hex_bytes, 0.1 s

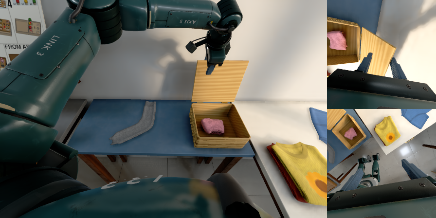R 417 18 115, 0 100 0, 92 0 -39, 110. L 181 259 497, 11 88 47, 0 -47 88, 51. Base. Head 23 46. Camera 531, 0 72 70, 100 0 0

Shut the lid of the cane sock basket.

8008008008008008000007EE7717C9800800800893800800800800800
